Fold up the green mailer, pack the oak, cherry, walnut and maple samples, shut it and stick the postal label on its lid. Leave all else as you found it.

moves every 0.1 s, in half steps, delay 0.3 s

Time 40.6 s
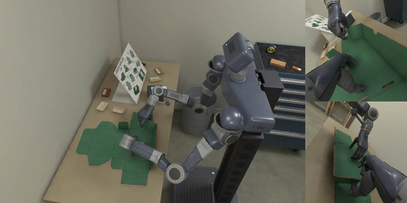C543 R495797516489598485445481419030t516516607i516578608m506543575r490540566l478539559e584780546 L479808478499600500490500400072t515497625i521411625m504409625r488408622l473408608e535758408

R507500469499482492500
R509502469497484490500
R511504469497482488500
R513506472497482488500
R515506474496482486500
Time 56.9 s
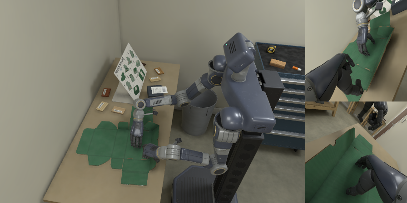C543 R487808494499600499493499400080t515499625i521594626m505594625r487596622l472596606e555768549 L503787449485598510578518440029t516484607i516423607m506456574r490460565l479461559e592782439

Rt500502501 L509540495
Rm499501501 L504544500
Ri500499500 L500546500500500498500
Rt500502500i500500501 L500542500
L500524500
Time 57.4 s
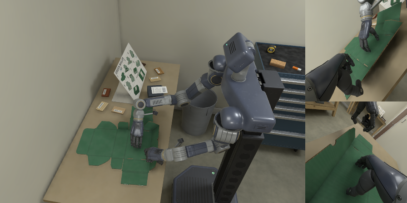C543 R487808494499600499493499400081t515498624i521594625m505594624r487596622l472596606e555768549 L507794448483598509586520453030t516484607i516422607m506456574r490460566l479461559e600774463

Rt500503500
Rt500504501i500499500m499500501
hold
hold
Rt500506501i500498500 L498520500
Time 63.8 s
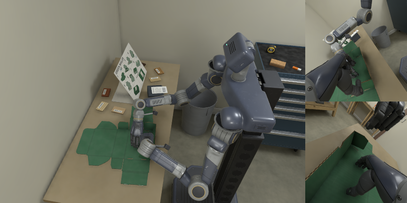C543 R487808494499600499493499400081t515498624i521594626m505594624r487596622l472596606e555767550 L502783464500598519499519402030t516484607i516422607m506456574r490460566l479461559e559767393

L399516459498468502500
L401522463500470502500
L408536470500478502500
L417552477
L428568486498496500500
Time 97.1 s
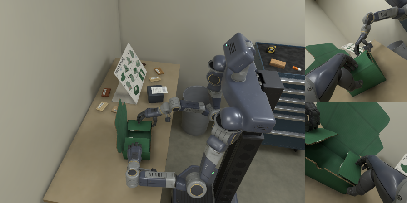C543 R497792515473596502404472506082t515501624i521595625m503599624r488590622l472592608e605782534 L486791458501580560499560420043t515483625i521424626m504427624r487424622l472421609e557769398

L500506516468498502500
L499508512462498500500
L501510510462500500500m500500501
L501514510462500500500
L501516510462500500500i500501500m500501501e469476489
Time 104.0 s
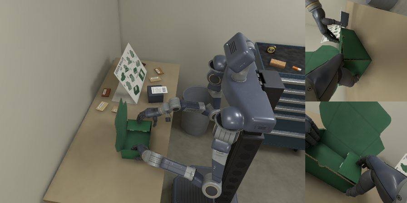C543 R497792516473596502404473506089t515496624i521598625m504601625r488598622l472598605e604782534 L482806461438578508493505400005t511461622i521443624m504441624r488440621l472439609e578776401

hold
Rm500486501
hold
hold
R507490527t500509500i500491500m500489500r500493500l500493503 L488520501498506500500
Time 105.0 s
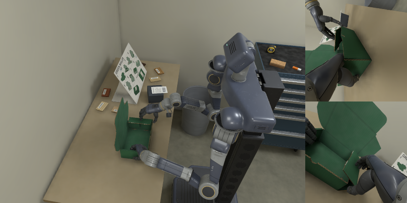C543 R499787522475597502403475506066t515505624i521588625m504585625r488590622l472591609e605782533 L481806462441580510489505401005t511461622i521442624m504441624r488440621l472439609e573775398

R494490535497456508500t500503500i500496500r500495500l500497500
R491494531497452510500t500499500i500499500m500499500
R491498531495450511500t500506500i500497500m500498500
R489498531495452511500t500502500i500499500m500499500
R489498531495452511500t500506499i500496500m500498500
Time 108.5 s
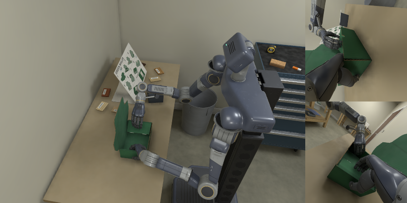C543 R488794515497597476489475404044t515517624i521576625m503576626r488577622l473579609e562769559 L480806462440580511489505401005t511461623i521443624m504441624r488440621l472439609e573774398

R500514496532500496500
R500510498518500498500m500501500
Rm500501501
hold
hold
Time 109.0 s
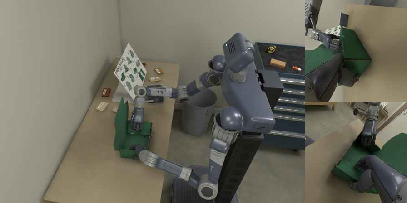C543 R487799515501600510488510401044t515517624i521576625m504576625r488577622l473579609e556766559 L480806462440580511489505401005t511461623i521443624m504441624r488440621l471439609e573774398

R504502504501502508500t500505500r500494500l500495500 Lt506476489i499513495m500505498r500503499l501502500
R507504505502504516500 Lt507468483i499517493m500507497r500504499l501503500
R507506507502502520500r500494500
R503508508501500522500t501505499i500496500m500497499r500498500l500498500 Lt507467482i500518492m500508496
R501510508497498523500t501506499 Lm500508497r501504499l500504499
R501510510495498525500i500495500m500496499l500498500
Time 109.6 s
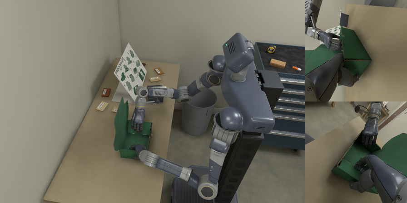C543 R488799515495599511486510401042t515520624i521577625m504578626r488572622l472575609e559768559 L480806462440580511489505401004t511461622i520443624m504441624r488440621l472440609e573775398

R499512510493498527500t500504500r500499500l500498500
R499512508493496525500t500503500i499495500m500497500r500498500l500498500
R499508506496498517500t500503499l500498500
Rt500503499i500495499m500498500r500497500l500497500
Rt500504499i500495499m500497500
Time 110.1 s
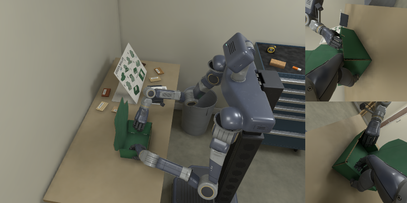C543 R488801517473596507486503401033t516526624i521574625m504573625r488570622l472572609e572774557 L480806462440580510489504401004t511461622i522443624m504441624r488440621l472440609e573774398

Rt500504500i500494499
R500500502500500502500t500505499
R500504504497498512500t500507499i500494499m500498499r500499500l500499500
R499508506497496523500t500508498i500493499m500497499r500498500l500498500
R499508506497496525500t500508498i500493498m500497499
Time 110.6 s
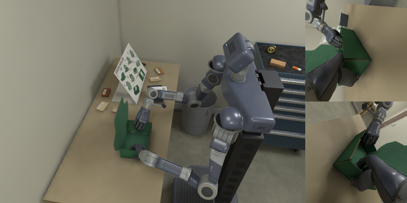C543 R487802518466594505486500401027t516529623i521572625m504570625r488567622l472569609e576776556 L480806462440580510489504401004t511460622i522443624m504441624r488440621l472440609e573774398

R496510504499498524500t501508498i499492499m500497500l500498500
R497510506500500520500t501509498r500499500 Li498518492l501504499
R497510506502500514500t501510497i499491498m500497499
R495512507503500510500t501511497i500489498m500495499r500498499
Ri500488497m500495498
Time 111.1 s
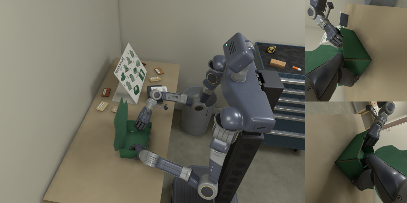C543 R486803519449586502489496401022t515532623i521570625m504568625r488565622l472567609e584779551 L480806462440580510489504401004t511461622i522443624m504442624r488441621l472440609e572774398

R495510507500502502500t502512496r500496499
Rt502513496i499487497m500494498r500497499
Rt502514495i499487497
R496510504t502515495r500497499
Rt503516495i500486497m500494498
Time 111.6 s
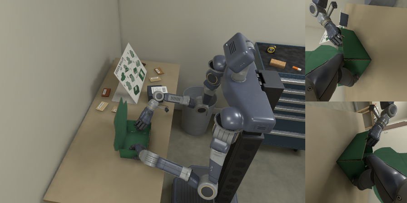C543 R486803519442582502490495401020t515534622i521569625m504568625r488564622l472566609e588781548 L480806462441580510489504401004t511460622i520443624m504441624r488441621l471441609e572774398

R494504505t503517494
R494500505
R496500504t503520493i499484496m500492498l500499500
Rt503521492i499483495l500498500
Rt503523491i499482495m500491497r501497499
Rt503524491i499481495r501496499l500498500
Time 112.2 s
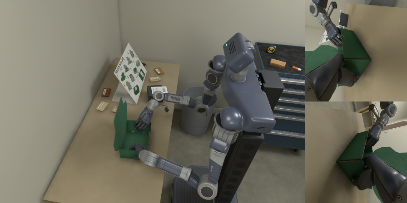C543 R486803519442582502490495401019t516534622i521569625m504567624r487564621l472566609e588781548 L480806462441580510489504401004t511461622i520443624m504442624r488441621l471441609e572774398

Rt503525490m501490497
Rt503526489i499480494m501490496
Rt504527488
hold
Rt504529487i499479493m500490496r500496499
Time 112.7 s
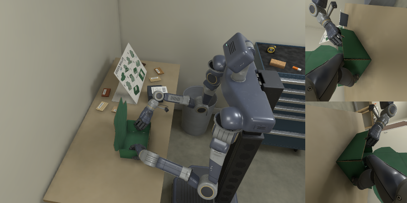C543 R486803519442582502490495401018t516534623i521568625m504566625r488563621l472564609e588781548 L480806462441580510489504401004t511461622i520443624m504442624r488441621l471441609e572774398

Rt504530486i499478493m500488496l501499500
Rt504531485i499479493r500495499
Rt504531484i499480493m500489496l500498500
Rt504531484r500495499l500498500
Rt504528485i500486495m500492497r500495498l500498500
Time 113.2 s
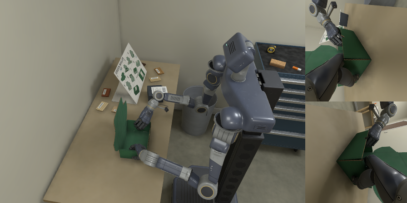C543 R486803520442582502490495401011t516537622i521563624m504563624r488562621l472563609e588781548 L480806462441580510489504401004t511461622i520443624m504442624r488441621l472441609e572774398

Rr501494498l500498500
hold
Rt504529485l500497499
hold
R500502496500500500500t504526487i499488495m501493497r500496499 Lt506470485i500516493m501506497r500503499l502503499
R500514496t503522490i499490497m501494498l501499500 Lt506474488i500514494m501505497r499502499
R500524496t502519492i499492497m501495498 Lt505477490i500512495m501504498
R498530496500500500500t502517493i499494498m500496498 Lt505480492i500511496m500503499l501502499
R496534496500500500500t502516493i499492497m500497499r500497499 Lt504481493i500510497r500501500
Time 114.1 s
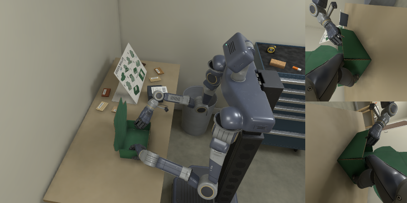C543 R485803520442582503490496401004t516540622i522558624m504559623r488559621l472560609e587781549 L480806462441580510489504401004t511461623i520443624m504442624r488441621l472441609e572774398

R496536496500500502500t503515494i500493497r500498499 Lt504482493i500509497m500503499
R498530496500500504500t504514495i500493498m500498500 Lt504483494l501501500
R498530496500500504500i500494498
R498532496502498504500t504514495 L500510500500502500500t504484494m500502499
R498530496502498504500t504514495 Li500508497
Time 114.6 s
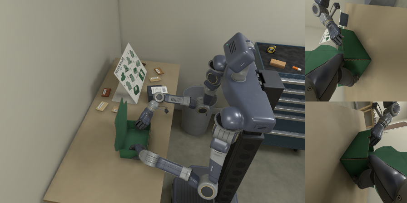C543 R485806520439579503490496401004t513539622i521558624m504559623r488559621l473560609e589781547 L480806462440580510489504401005t511461623i520443625m504441624r487440621l472441609e572774398

Rt504513495i500495498
Rr500499500 Lt504485494
hold
Rt504513496
R498532496
R498536496
hold
Ri499495499r500498499
hold
Rm500499500
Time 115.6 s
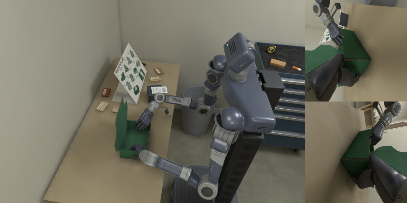C543 R485806520438579504489496401005t513539622i521558623m504559624r487560621l473560609e590781546 L480806462440580510489504401005t511462623i520443625m504441624r487440621l472440609e572774398

hold
Lr501502499l499501500
R498532498 L498510500
R492522499500494502500 L490510501500504500500
R488514499500492498500 L482510504500506500500t503485495r500501500l501502500
R494512497500494500500l500499500e495496511 L488510503
R507512495r500499500e514500496 L504510502
R521512494 L522510498
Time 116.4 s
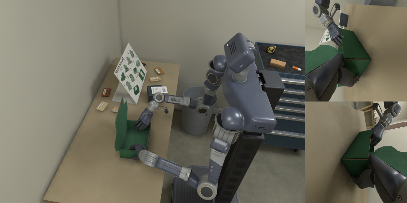C543 R485806520440580503491496401005t513538622i520558624m504559624r487559621l473560609e589781547 L479806462441580510488504401005t511462623i520443624m504441624r488441621l471441609e571774398

R533512492 L534510498
R535512492t504515495i500493498m500497499l500499500 L534510498
R528512495 L526510499
R516512496
Rl500498500
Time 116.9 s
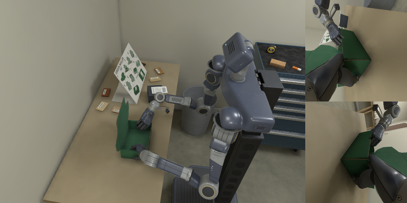C543 R488806520440580502491496400005t513538622i520558624m504559624r487559621l472559609e591781546 L482806462441580511488504401005t510462623i520443624m504441624r488441621l471441610e574775399

hold
hold
R496510496t502508498i500497499m500499500l501500500 L492508501500504500500t502492498i500504499m500501500l500501500
R488508497498500502500t501500500i500499500m500499500r500501500l500501500 L482504504t501500500i500501500m500501500r500501500l501500500
R488506499498500502500t500499500i500502500m500502500r500502500l500502500 L482504504t500501500i500498500m500498500r500498500l500498500
R494506499t500498500i500503500m500503500r500504500l500503500 Lt500502500i500497500m500497500r500496500l500497500
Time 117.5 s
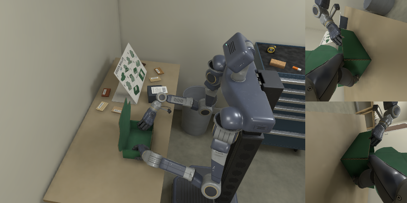C543 R490806520440580502491497400005t513538623i520558624m504559624r487559621l472558610e594782544 L484806462441580511487504401005t510462623i520443624m504441624r488441621l471441610e577776400

R498500498500498500500t499497499i500505500m500505500r500504500l500505500 L498496500500502500500t500503500i500496500m500495500r500495500l500495500
R500490500500498496500t500491500i500509501m500509501r500509500l500508500 L500486500500502496500t501509500i500491501m500491501r500491500l501491500
R502468500496500484500t501483501i500513501m500513501r500511500l500513500 L502466500498500484500t503516500i500486501m500486501r500489500l500488500
R506446499495500474500t502486501r500511501 L504446498497500474500m500489501r500489500l500490500
R506438499497500470500i500507500l500510499 L506438497496500468500t503509501i500492500l500491499
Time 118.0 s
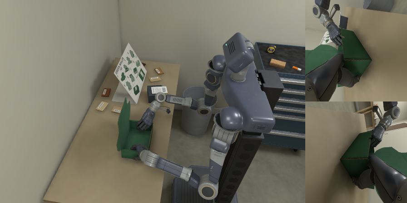C543 R488806519440580502491496400012t513534623i520561624m504561624r487562621l473562610e592781546 L482806462442580512485504401012t511466624i520440625m504439624r488438621l472438610e573774398

R504440500496500468500 L506440499496500466500e424452470
R505448506494500466500m500501500 L504448496498500468500e431452478
R505456511492498467500 L501456490500500468500
R506468515490498469500 L502468484502500468500
R504480520488500469500 L500480480505502469500
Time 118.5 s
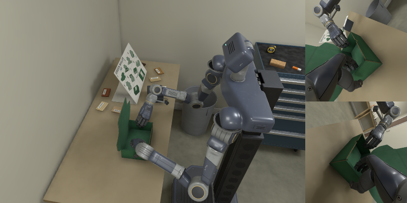C543 R490793519460592500490495401040t515519624i520574625m504574625r487575622l473577609e578777556 L483793462462592509486505401041t514482624i520426625m504425625r488425621l472424609e557765391

R504486522486500469500 L499488478505502469500i501500500
R504492522489498473500 L498492480505502469500
R504506516492498483500 L500506486504500479500
R503518510495500491500 L501518492503500492500
R504514504 L504514496
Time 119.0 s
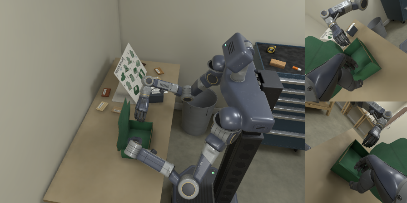C543 R492786523489599490489489401041t515519624i520575625m504575625r487575622l473578609e565769564 L484786457491599512488511401042t515482625i521425625m504425625r488425621l472423609e546756389

hold
R502500500 L502500500498500500500
hold
R500502500 L500502500
R498508500 L494508501
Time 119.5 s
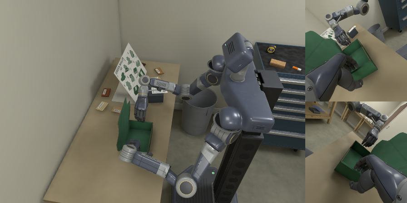C543 R492788525498599486488486402041t515519624i520575625m504575625r487575622l473578609e563767564 L484788455501599514488514402042t515482625i521425625m504425625r488425621l472423609e544756390

R496514500500502500500 L490512501500502500500
R496514502 L492514501
R498516502 L498514500
R500520502 L500518500
R498522502 L498520500m500499502
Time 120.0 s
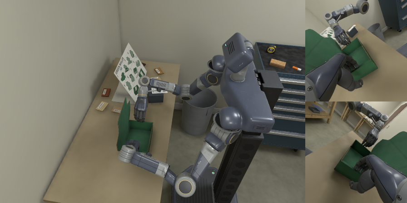C543 R492789525498599486488486402041t515519624i520575625m504575625r487575622l473578609e563767564 L483789455502599514488514402042t515482625i521425625m504425625r488425621l472423609e543755391

R498522502504502498500i501501500m499500502 L498520500
Rm499500503 Lm499498503
Rm499501504 L500520498496500498500i499499500
Lm499497504
Ri500501501
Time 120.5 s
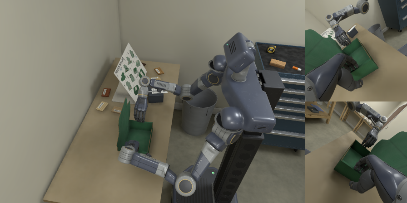C543 R492790525497599484488484402041t515519624i521574625m505575623r487575622l473578609e564768564 L482790456501599515487515402041t515482625i521426625m505426623r488425621l472423609e542755392

R498526502m499501504 L498524498
R498530502 L498528500
Lm499496504
Rm498502505 L498528498
Li501500500m500496505
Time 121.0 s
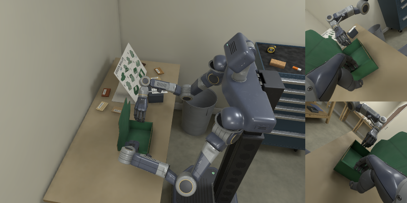C543 R492790525496599484488484402041t515519624i521575626m504575624r487575622l473578609e564768564 L482790456501599516487516402042t515482625i521425625m504426624r488425621l472423609e543756392

Lm500495505
Rm499503505
R496532502
Re503498506 Lm499495505
Rm499504505e504490522
Re504482536 L498530500m499494505
Rm499505505e503478544
Re503472546
